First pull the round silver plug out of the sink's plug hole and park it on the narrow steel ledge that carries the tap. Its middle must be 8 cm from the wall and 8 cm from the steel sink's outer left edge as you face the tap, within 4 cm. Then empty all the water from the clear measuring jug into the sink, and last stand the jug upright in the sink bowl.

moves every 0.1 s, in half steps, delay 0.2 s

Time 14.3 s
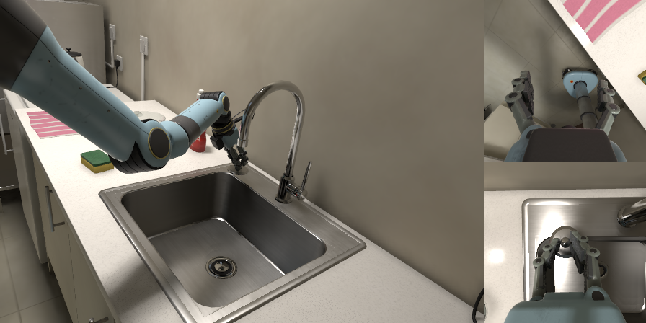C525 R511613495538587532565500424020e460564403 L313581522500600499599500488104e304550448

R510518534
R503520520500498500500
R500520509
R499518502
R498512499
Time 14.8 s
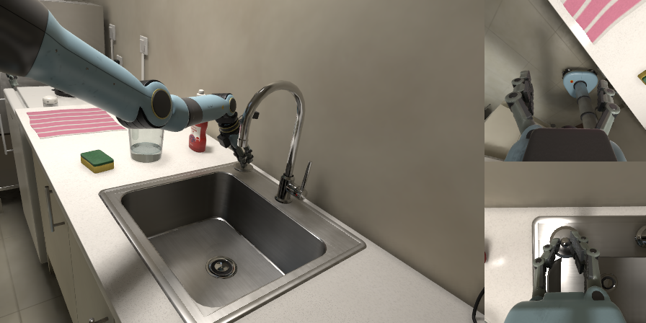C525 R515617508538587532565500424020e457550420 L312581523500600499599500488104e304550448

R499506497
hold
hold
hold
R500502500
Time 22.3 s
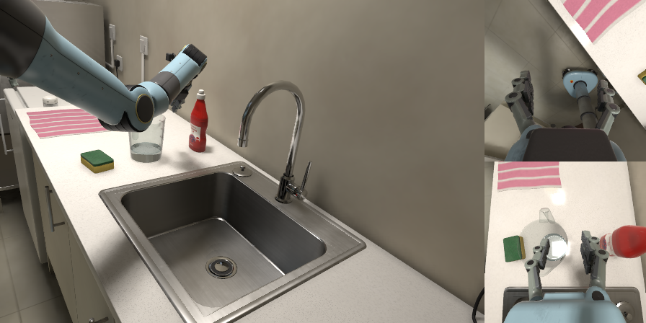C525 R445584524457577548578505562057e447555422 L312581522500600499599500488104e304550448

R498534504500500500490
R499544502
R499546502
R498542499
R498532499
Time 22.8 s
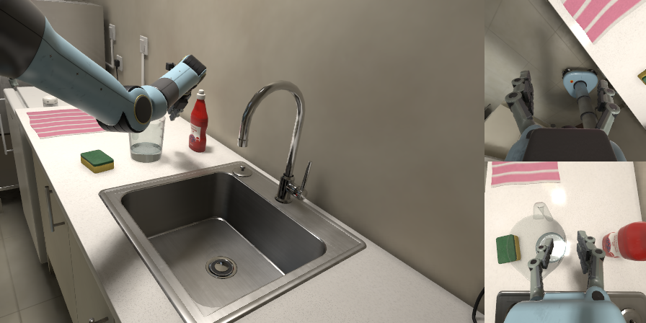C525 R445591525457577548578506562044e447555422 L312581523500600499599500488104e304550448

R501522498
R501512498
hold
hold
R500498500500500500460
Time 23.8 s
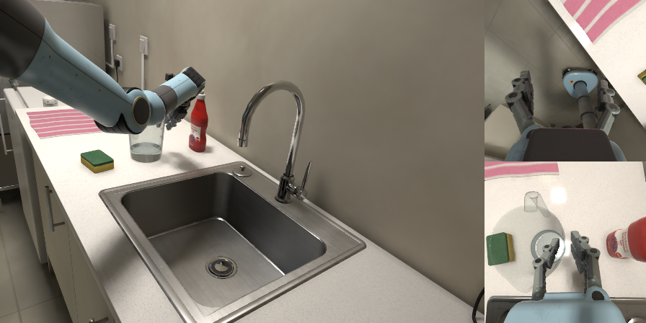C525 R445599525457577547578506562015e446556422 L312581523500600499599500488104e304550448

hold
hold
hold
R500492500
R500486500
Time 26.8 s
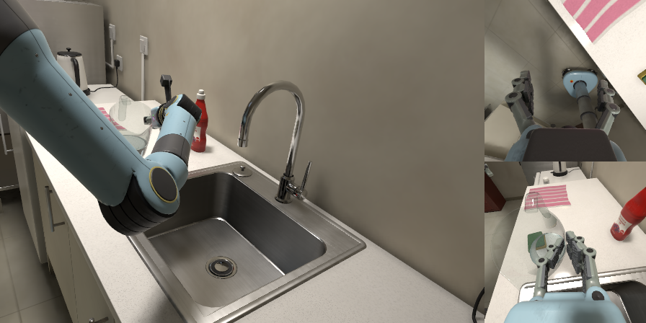C525 R446583484449538578584503554004e471569363 L312581522500600499599500488104e304550448

R551518466520504513500
R545514469522504514500
R539510473524502515500
R533502479527502514500
R529494483528504515500
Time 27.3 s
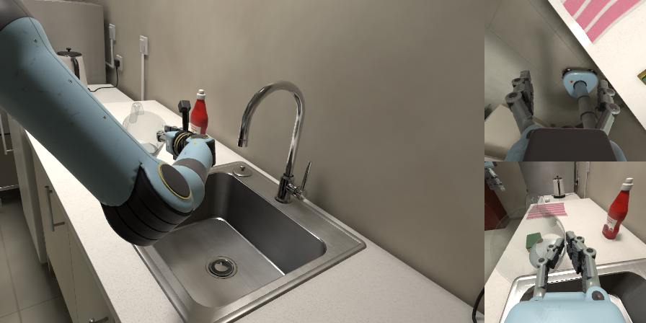C525 R458588474448516584585502552004e478562349 L313581523500600499599500488104e304550448

R521488486530504515500
R515486488532502516500
R509484491530502515500
R506486492528500516500
R502486492526500515500
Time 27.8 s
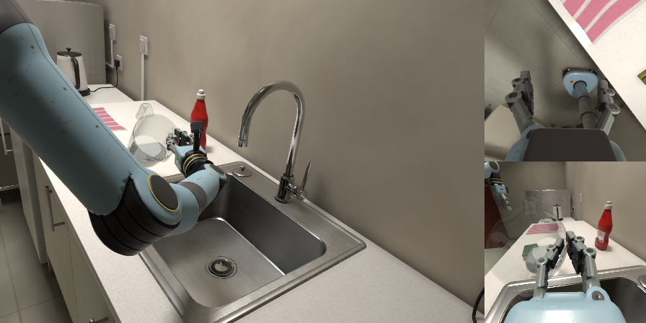C525 R465587470450488586587499550004e474565348 L313581522500600499599500488104e304550448

R502490492525500513500
R502490492523500512500
R505492491523498512500
R505490491522498514500
R505492491520500513500
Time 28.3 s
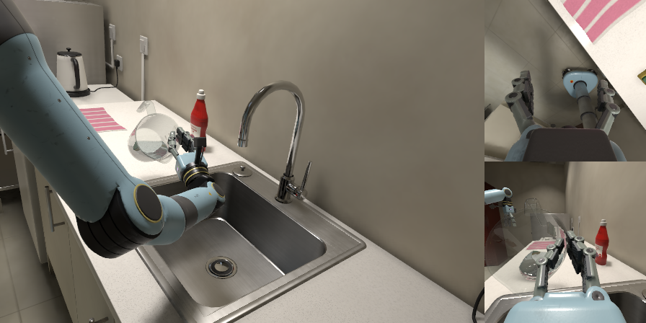C525 R466585468453467582587497549004e468572353 L313581522500600499599500488104e304550448

R505494491520500513500
R505494489521500511500
R505494489523500512500
R505494489523500512500
R505496489522500514500
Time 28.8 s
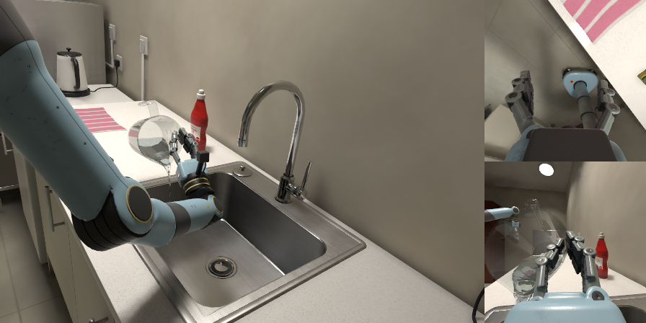C525 R468584465457448574587496549004e462576360 L313581522500600499599500488104e304550448

R508496488522500514500
R508498488525500513500
R508498488523500512500
R505498489521500511500
R503498490518500509500
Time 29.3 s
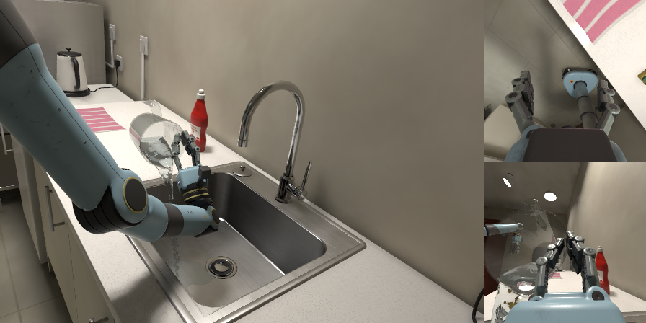C525 R470584462463428559588495548004e457578372 L313581522500600499599500488104e304550448

R502498492513500509500
R501498494510500507500
R500498496507500504500
hold
hold
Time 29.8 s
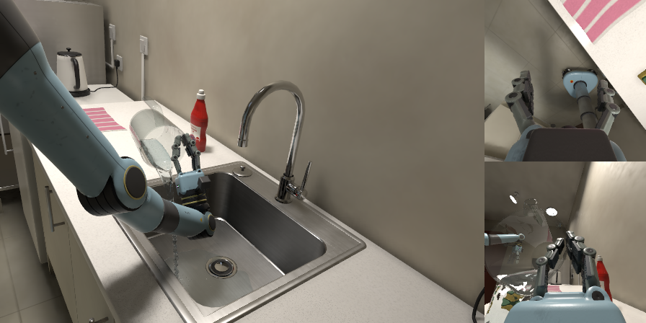C525 R471584460468420550588495547004e454578382 L313581523500600499599500488104e304550448

hold
hold
hold
hold
hold
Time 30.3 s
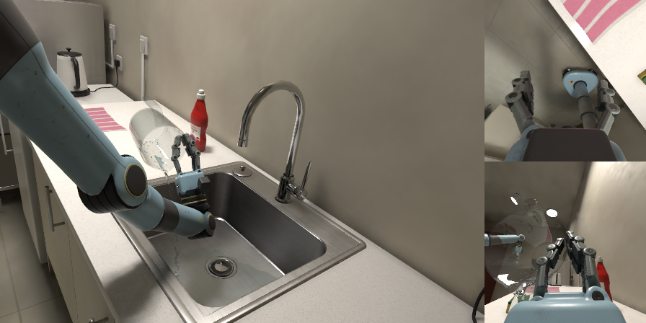C525 R471584460468419549588494547004e454577384 L313581522500600499599500488104e304550448

hold
hold
hold
hold
hold
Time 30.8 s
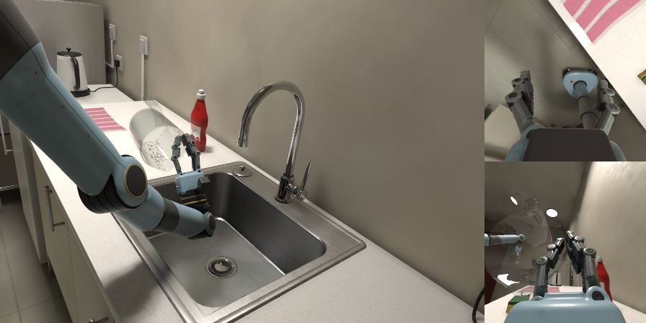C525 R471584460468419549588494547004e454577384 L312581522500600499599500488104e304550448

hold
hold
hold
hold
hold
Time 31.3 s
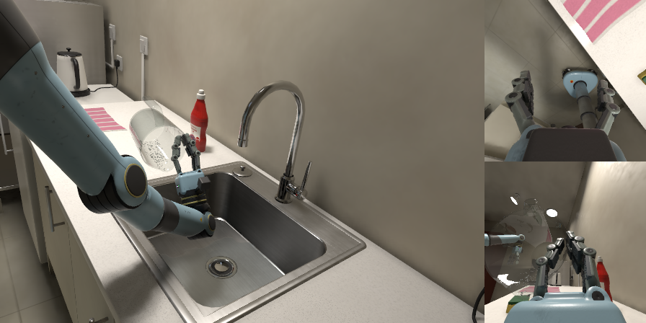C525 R471584460468419549588494547004e454577384 L312581522500600499599500488104e304550448

hold
hold
hold
hold
hold
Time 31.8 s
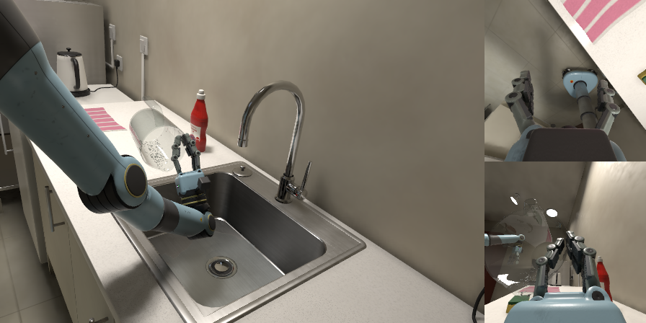C525 R471584460468419549588494547004e454577384 L313581522500600499599500488104e304550448

hold
hold
hold
hold
hold
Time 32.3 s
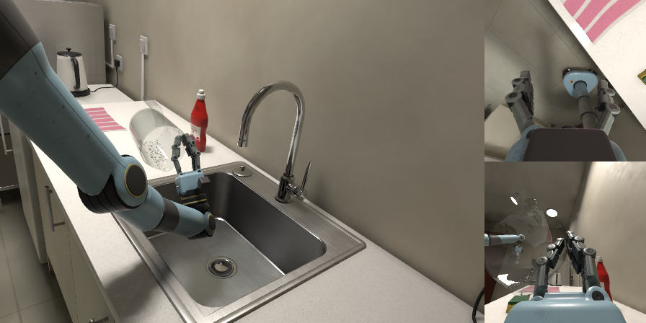C525 R471584460468419549588494547004e454577384 L313581522500600499599500488104e304550448

hold
hold
hold
hold
R504504497496498500500
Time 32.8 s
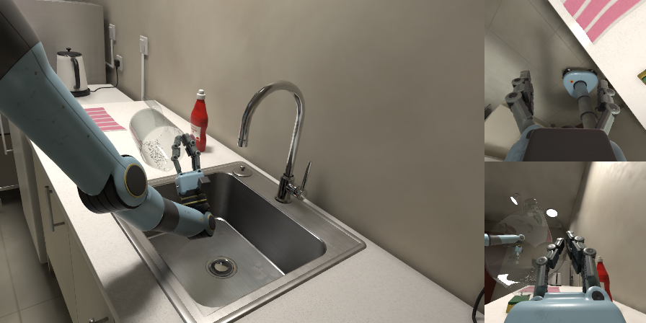C525 R471584460468419549588494547004e454577384 L313581522500600499599500488104e304550448

R507512495490498497500
R513522488481498493500
R516530486472496488500
R523542481462494483500
R528552476455492477500
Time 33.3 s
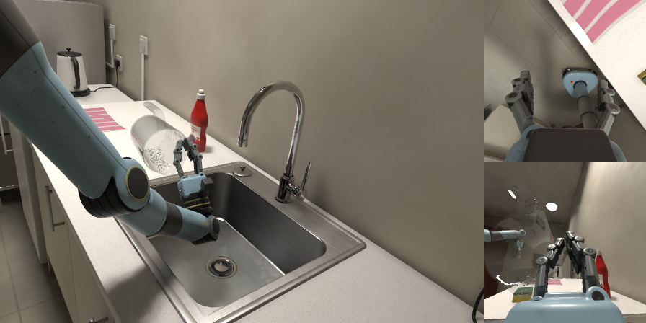C525 R473587459465425556587495549004e456577381 L313582523500600499599500488104e304550448

R531560471448490474500
R533562470444490469500
R533562470443490466500
R532560473442490464500
R526560480443490462500
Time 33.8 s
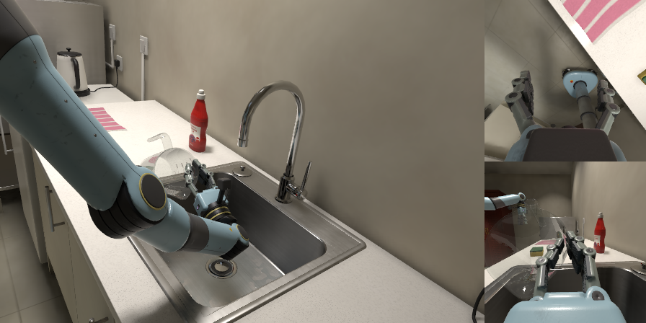C525 R479600453448460576583499556004e467573365 L313581523500600499599500488104e304550448

R520560483446490461500
R514562487448492460500
R511566488454494458500
R510566489461496462500
R511564492468496466500
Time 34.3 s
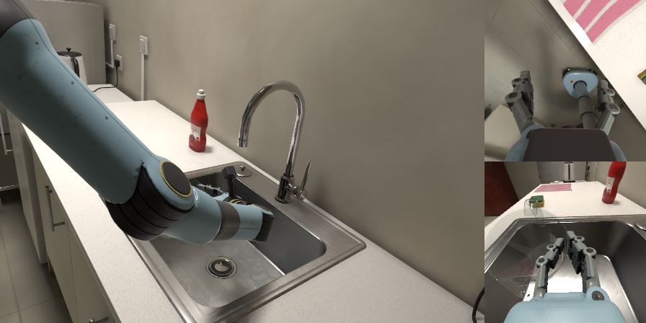C525 R485618448438525574577501564004e478563353 L313581522500600499599500488104e304550448

R510560494476498472500
R507554495482498477500
R502544496489500486500
R499532497493500492500
R499522497
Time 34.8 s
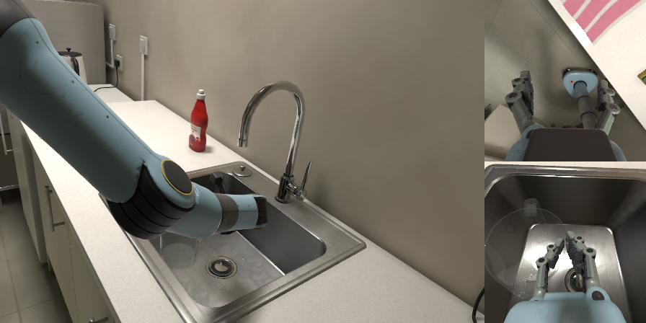C525 R488633446446556563574496567004e478562353 L313581523500600499599500488104e304550448

R498512499
R498506499
hold
hold
hold
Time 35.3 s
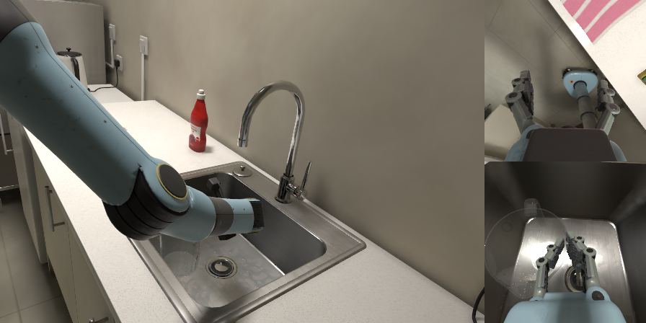C525 R487639446449560562574495567004e476565355 L313581522500600499599500488104e304550448

hold
R501502498
R501506498
R498508499
R498508499
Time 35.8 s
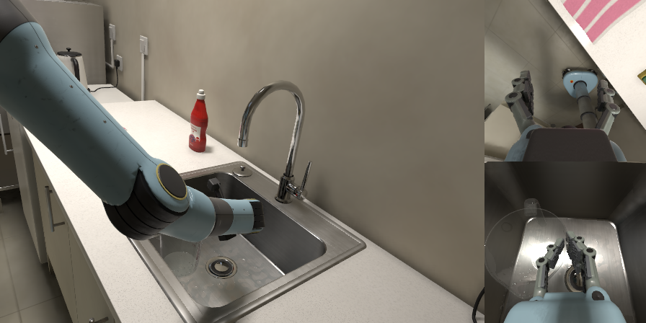C525 R488640446448560562574495567004e476565356 L313581522500600499599500488104e304550448

R500508500
R500510500
R500498500
hold
hold
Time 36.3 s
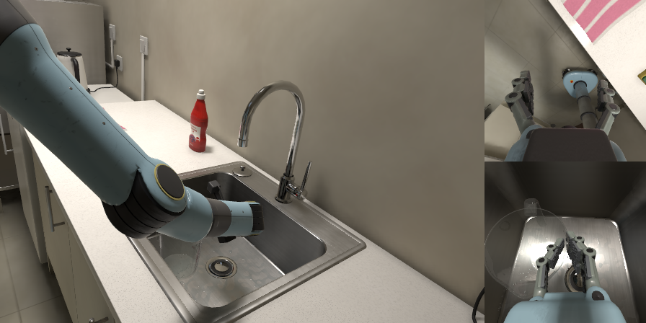C525 R487642446448560561574496567004e475566358 L312581522500600499599500488104e304550448

hold
hold
hold
R501500498500500500540
R501498498500500500540
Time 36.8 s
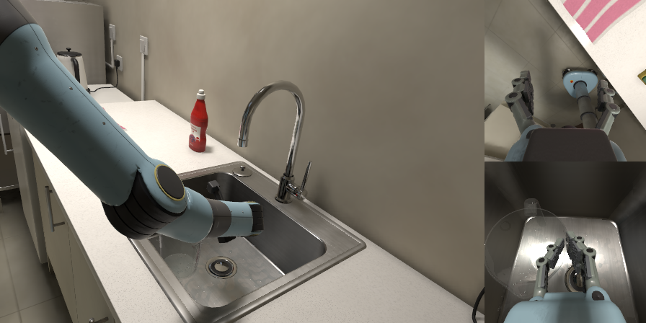C525 R487641446448560562574495567004e475566357 L312581522500600499599500488104e304550448

R499498497500500500539
hold
hold
hold
hold
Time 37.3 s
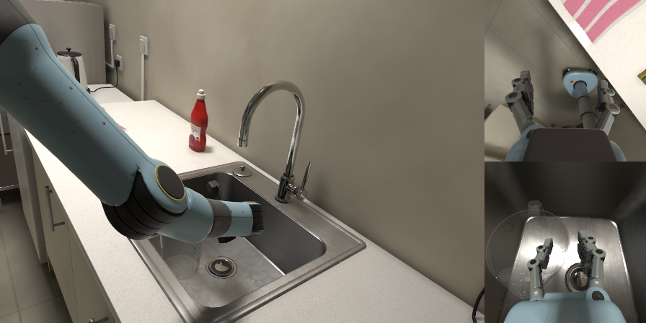C525 R487641446449560562574495567046e475566357 L312581522500600499599500488104e304550448

hold
R500500500
hold
R500496500
R503488499
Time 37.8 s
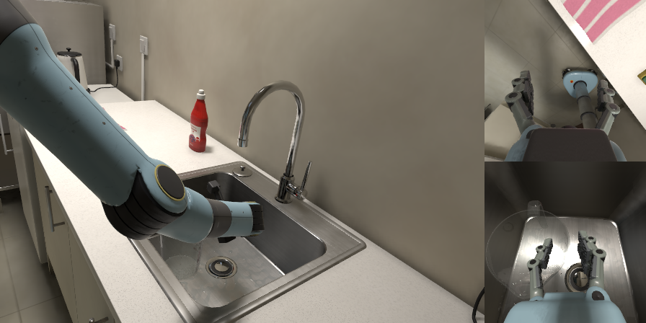C525 R487641446448560562574495567047e475566357 L313581522500600499599500488104e304550448

R504474497500500500507
R505458496
R503440490502498501520
R498422486504496502500
R489410478504494505510
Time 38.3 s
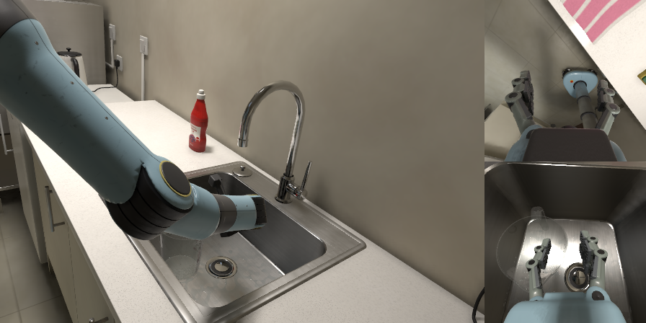C525 R488635445449560562574495567057e478563354 L313581522500600499599500488104e304550448

R476404472503492508500
R468412470502490510500
R466428474501490512500
R469448482500492509500
R479466489501494507500
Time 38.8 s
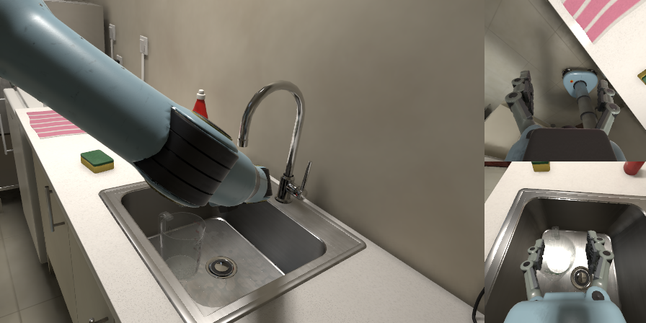C525 R485615440443557560571497570073e491541343 L313581522500600499599500488104e304550448

R488480494
R496490495500498504500
hold
hold
hold
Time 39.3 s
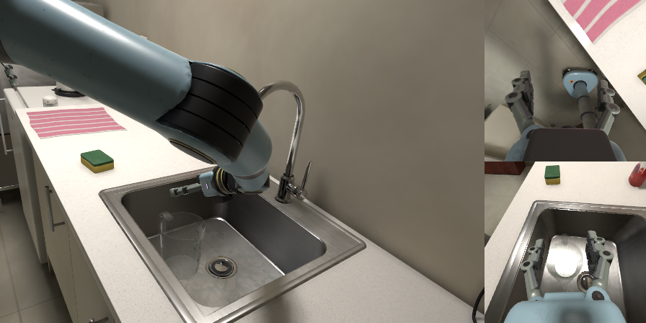C525 R480607437438553557568501573073e496528344 L313581522500600499599500488104e304550448

hold
hold
hold
hold
hold
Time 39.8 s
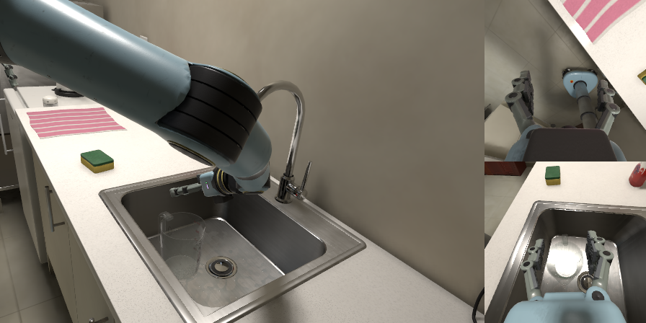C525 R480607437438553557568501573073e496528344 L313581522500600499599500488104e304550448

hold
hold
hold
hold
hold
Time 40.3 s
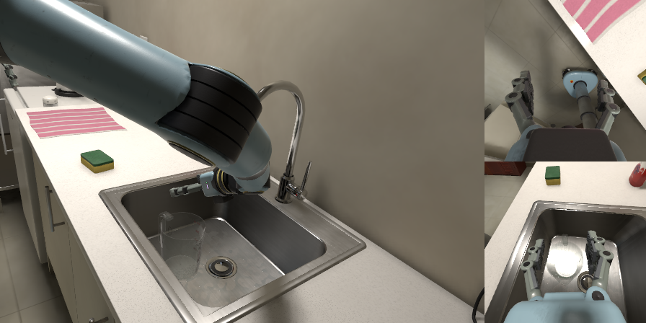C525 R480607437438553557568501573073e496528344 L313581522500600499599500488104e304550448

hold
hold
hold
hold
hold
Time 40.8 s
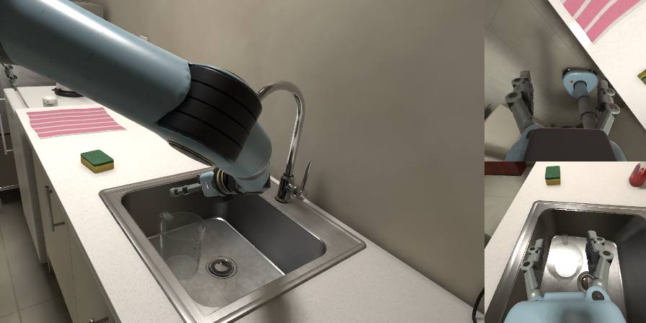C525 R480607437438553557568501573073e496528344 L313581522500600499599500488104e304550448

done
